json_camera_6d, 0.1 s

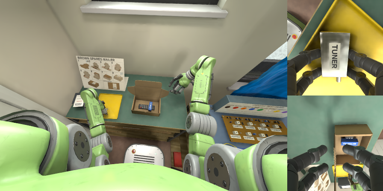R 208 -49 692, -44 44 78, -13 83 -54, 25, tips 18 -21 147, 18 21 146, -18 21 147, -18 -20 147. L -341 135 813, 0 54 84, -50 -73 46, 40, tips 18 27 146, 18 -29 146, -18 -29 146, -18 27 146. Base. Head 6 57. Camera 775, 0 -54 -84
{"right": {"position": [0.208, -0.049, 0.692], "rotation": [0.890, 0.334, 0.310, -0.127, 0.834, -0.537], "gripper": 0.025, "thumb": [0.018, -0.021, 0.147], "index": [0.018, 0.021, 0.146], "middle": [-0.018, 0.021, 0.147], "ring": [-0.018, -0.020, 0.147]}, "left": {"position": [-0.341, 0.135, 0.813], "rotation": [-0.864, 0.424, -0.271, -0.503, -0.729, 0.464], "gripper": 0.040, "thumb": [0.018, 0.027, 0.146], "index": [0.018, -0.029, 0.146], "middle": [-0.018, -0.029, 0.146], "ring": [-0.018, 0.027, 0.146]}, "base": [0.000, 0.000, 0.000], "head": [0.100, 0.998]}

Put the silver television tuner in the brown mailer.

{"right": {"position": [0.208, -0.049, 0.692], "rotation": [0.890, 0.334, 0.309, -0.126, 0.834, -0.537], "gripper": 0.025, "thumb": [0.018, -0.021, 0.147], "index": [0.018, 0.021, 0.146], "middle": [-0.018, 0.021, 0.146], "ring": [-0.018, -0.021, 0.146]}, "left": {"position": [-0.341, 0.129, 0.803], "rotation": [-0.864, 0.424, -0.270, -0.503, -0.729, 0.465], "gripper": 0.025, "thumb": [0.018, 0.016, 0.143], "index": [0.018, -0.013, 0.142], "middle": [-0.018, -0.013, 0.142], "ring": [-0.018, 0.011, 0.142]}, "base": [0.000, 0.000, 0.000], "head": [0.099, 0.998]}
